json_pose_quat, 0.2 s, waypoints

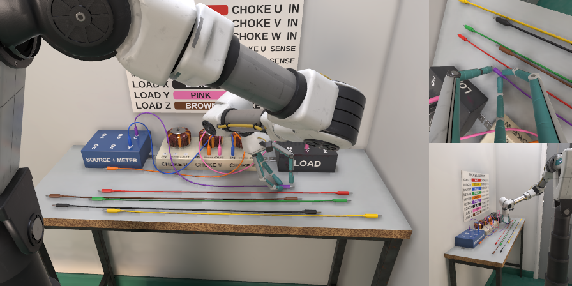R 378 -580 15, -12 -47 -87, 21 85 -48, 20, tips 0 -29 199, 11 4 201, -8 3 199. Base. Camera -383 -293 616, 86 -10 -50, -14 -99 -3
{"arm": {"position": [0.378, -0.580, 0.015], "rotation": [0.031, -0.117, -0.961, 0.248], "gripper": 0.020, "thumb": [0.000, -0.029, 0.199], "index": [0.011, 0.004, 0.201], "middle": [-0.008, 0.003, 0.199]}, "base": [0.000, 0.000, 0.000]}

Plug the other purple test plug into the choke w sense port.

{"arm": {"position": [0.378, -0.579, 0.017], "rotation": [0.039, -0.115, -0.942, 0.312], "gripper": 0.005, "index": [0.007, 0.004, 0.200], "middle": [-0.004, 0.003, 0.198]}}
